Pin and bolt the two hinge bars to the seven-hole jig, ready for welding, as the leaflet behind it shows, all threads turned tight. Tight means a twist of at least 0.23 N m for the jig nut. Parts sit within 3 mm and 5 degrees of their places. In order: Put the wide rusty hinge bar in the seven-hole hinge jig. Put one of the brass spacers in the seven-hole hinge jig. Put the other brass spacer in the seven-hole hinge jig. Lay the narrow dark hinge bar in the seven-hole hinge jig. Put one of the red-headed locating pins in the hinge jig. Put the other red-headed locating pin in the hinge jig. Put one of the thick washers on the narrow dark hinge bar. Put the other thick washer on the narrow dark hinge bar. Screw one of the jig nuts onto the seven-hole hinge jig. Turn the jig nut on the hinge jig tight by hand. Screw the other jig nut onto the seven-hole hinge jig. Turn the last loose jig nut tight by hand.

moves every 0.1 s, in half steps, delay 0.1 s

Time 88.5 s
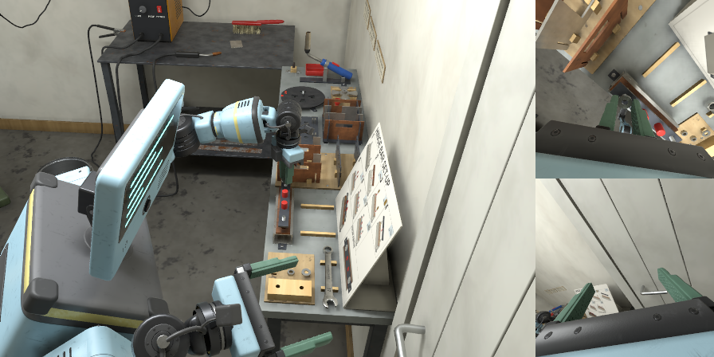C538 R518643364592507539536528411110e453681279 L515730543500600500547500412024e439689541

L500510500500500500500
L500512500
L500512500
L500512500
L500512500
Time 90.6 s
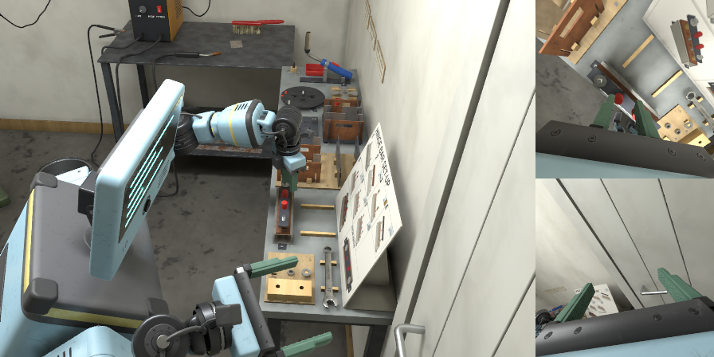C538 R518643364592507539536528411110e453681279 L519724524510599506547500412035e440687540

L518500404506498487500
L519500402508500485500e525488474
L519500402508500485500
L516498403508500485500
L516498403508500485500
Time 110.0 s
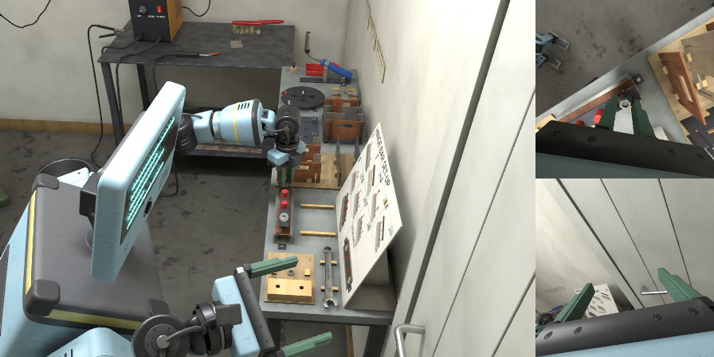C538 R518643364592507539536528411110e453681280 L515732543500600501574499567025e438688542

hold
hold
hold
hold
hold
L498500499500546500500
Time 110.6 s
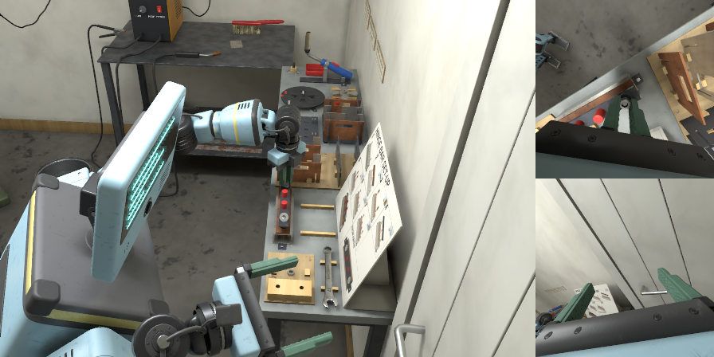C538 R518643364592507539536528411110e453681280 L516732543500600501574499568016e438688542

L498500499500590500500
L498500499500606500500
L498500499502608501500
L498500499502608501500
L498500499500606500500
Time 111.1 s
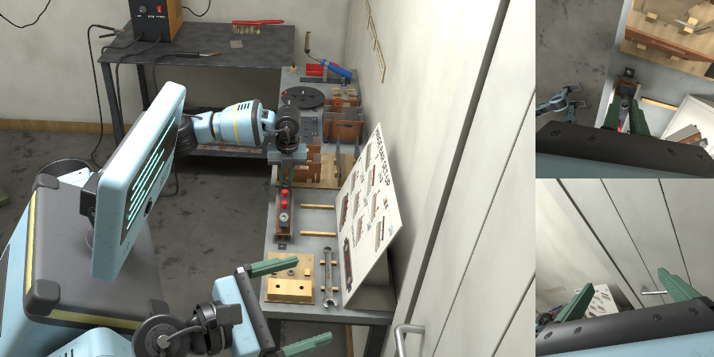C538 R518643364592507539536528411110e453681280 L515733543500600501598500481016e438689542

L498500499500606500500e500498500
L498500499502608501500
L498500499502608501500
L498500499500608500500
L498500499500608500500
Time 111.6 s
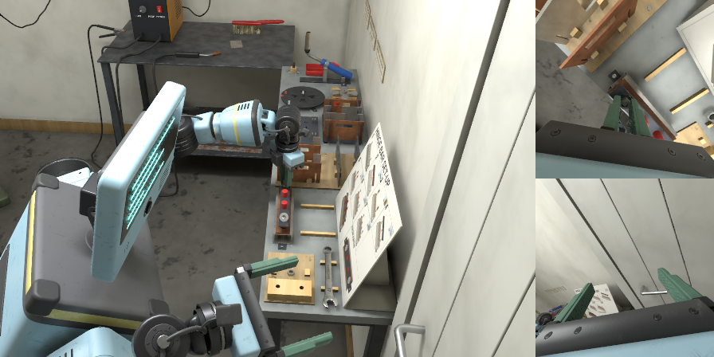C538 R518643364592507539536528411110e453681280 L515733543500600501536501407016e439689542

L498500499502608501500
L498500499502606501500
L498500499500606500500e502498501
L498500499500608500500
L498500499502608501500
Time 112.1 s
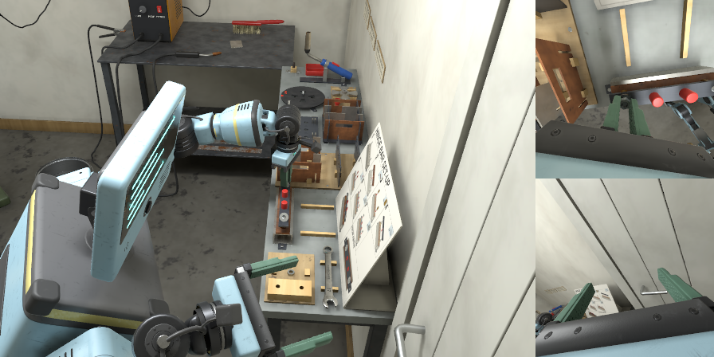C538 R518643364592507539536528411110e453681280 L515733543500600501441501419016e439690542

L498500499502608501500
L500500497500608500500
L498500499500608500500
L498500499500608500500e499496502
L498500499500608500500
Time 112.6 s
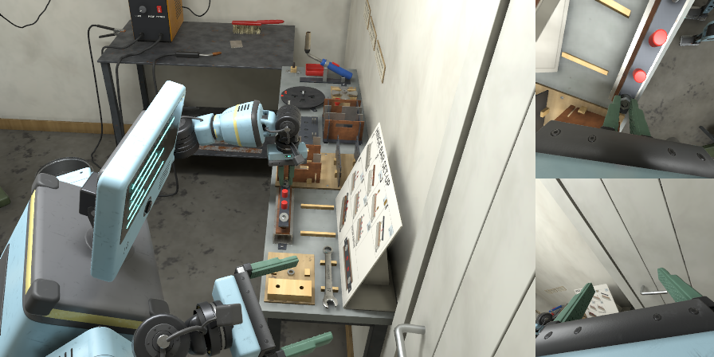C538 R518643364592507539536528411110e453681280 L515733543500600501400500507016e439690542

L498500499500608500500
L498500499500606500500
L498500499501606498500
L498500499501608498500
L498500499502602501510
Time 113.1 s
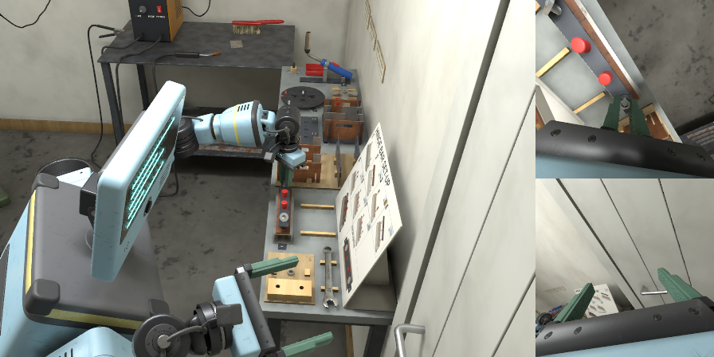C538 R518643364592507539536528411110e453681280 L516733543501600501453499588016e439691542

L498500499502562501509
L500500500500522500500
L500500500
hold
hold
hold
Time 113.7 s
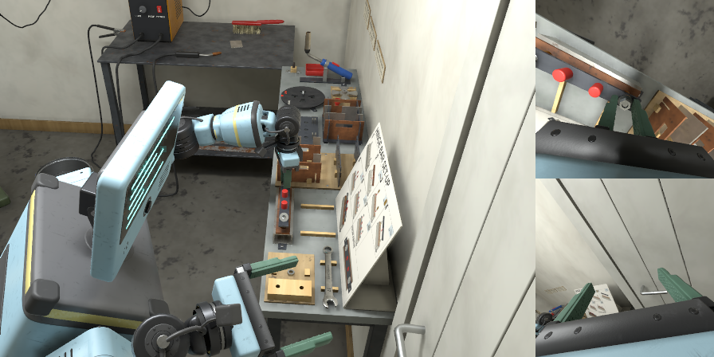C538 R518643364592507539536528411110e453681280 L515733543500600501479499598025e439691542

L500500500500456500500
L500500500500410500500e500494500
L500500500500394500500
L502500501500394500500
L500500500498394499500
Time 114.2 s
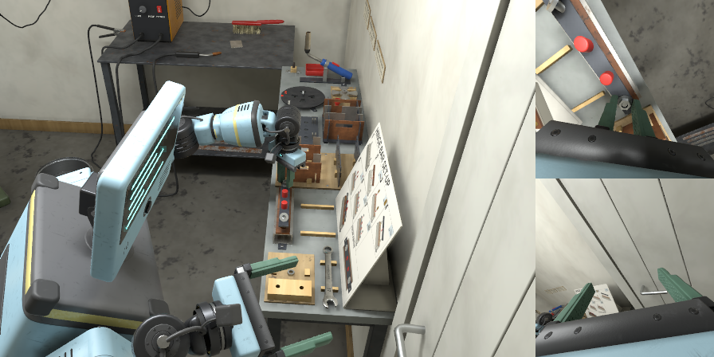C538 R518643364592507539536528411110e453681280 L515733543500600501419499559025e439690542

L500500500500394500500
L500500500500394500500
L500500500500394500500e499494502
L500500500500394500500
L500500500500394500500
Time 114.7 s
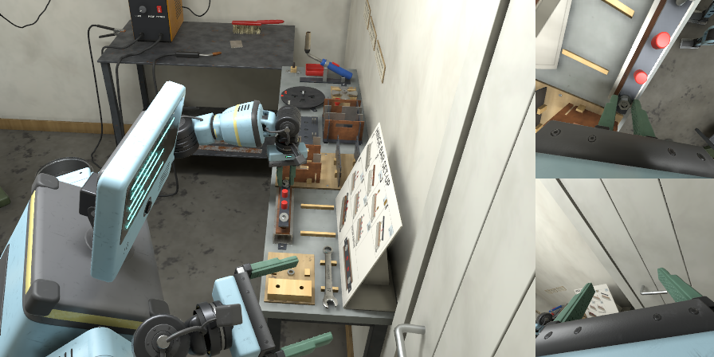C538 R518643364592507539536528411110e453681280 L515733543500600501407500463025e439690542

L500500500500394500500
L500500500500394500500
L500500500500394500500
L500500500500394500500
L500500500501394498500e497494503
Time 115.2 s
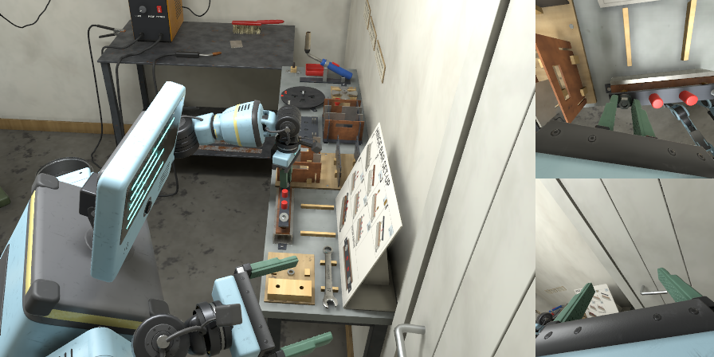C538 R518643364592507539536528411110e453681280 L515733543500600501481501402025e439690542

L500500500501394498500
L500500500498394499500
L500502500498394499500
L500500500500394500500
L500498500500394500500
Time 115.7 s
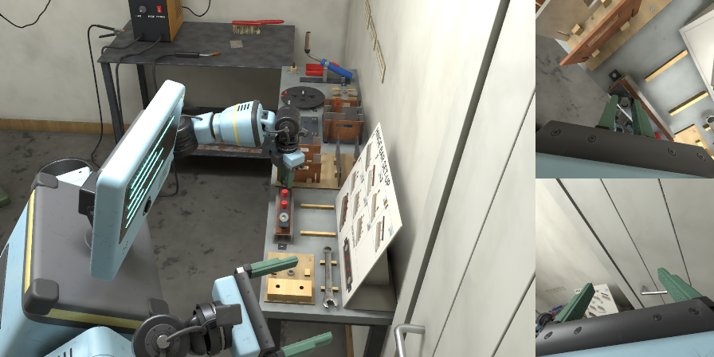C538 R518643364592507539536528411110e453681280 L515733543500600501573501432025e439690542

Re500502500 L500498500500394500500e498492499
L500500500500392500500
L500500500500392500500
L500500500498394499500
L500500500498394499500
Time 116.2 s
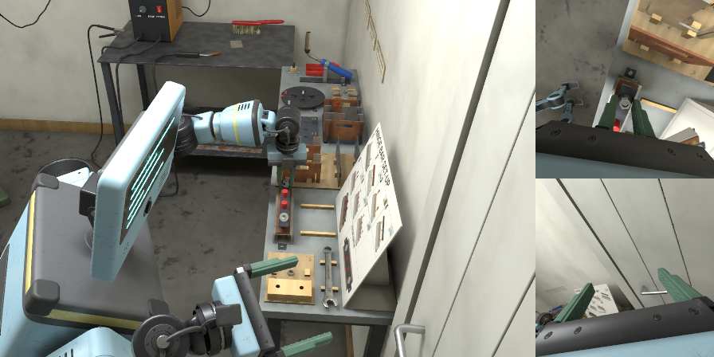C538 R518643364592507539536528411110e453681280 L515733543500600501597499526025e438689542

L500500500500402500500
L500500500500438500500
hold
hold
L500500500500500500475
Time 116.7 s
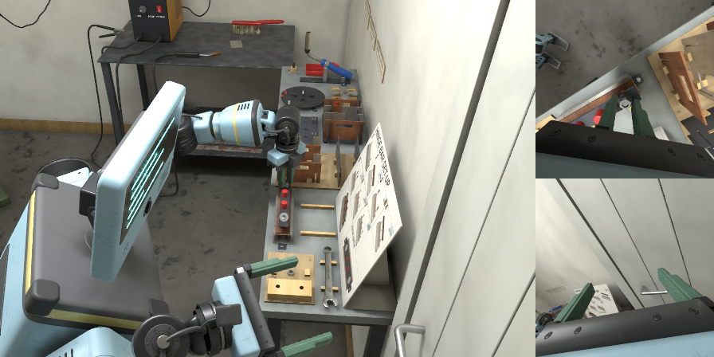C538 R518643364592507539536528411110e453681280 L515733543500600501574499567025e438689542

hold
hold
hold
hold
hold
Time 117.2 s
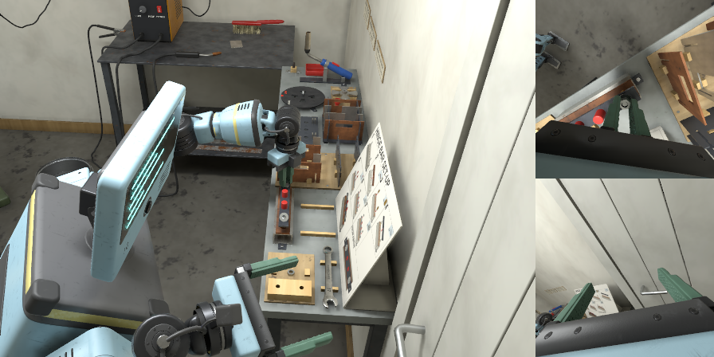C538 R518643364592507539536528411110e453681280 L516733543501600501574499567016e438689542

L498500499499546502500
L498500499500590500500e500496500
L498500499500606500500
L498500499502606501500
L498500499502606501500
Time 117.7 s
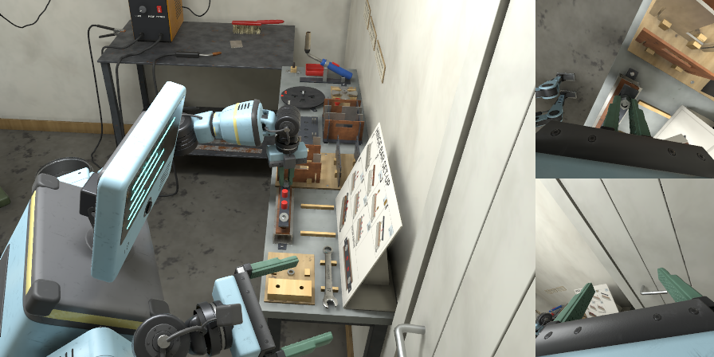C538 R518643364592507539536528411110e453681280 L516733543500600501600500501016e438688542

L498500499502608501500
L498500499500608500500
L498500499500608500500
L498500499502606501500
L498500499502606501500
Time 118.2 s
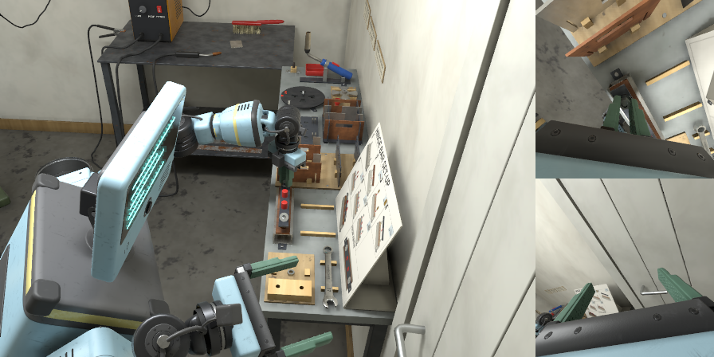C538 R518643364592507539536528411110e453681280 L515733543500600501554501416016e439690542

L498500499500608500500e502498501
L498500499500608500500
L498500499502608501500
L498500499502606501500
L498500499500606500500
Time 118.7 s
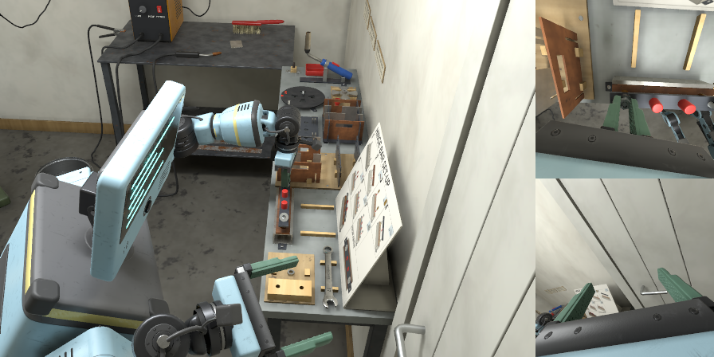C538 R518643364592507539536528411110e453681280 L515733543500600501458501409016e439690542

L498500499500608500500
L498500499502608501500
L498500499502608501500e500496500
L498500499500608500500
L498500499500606500500
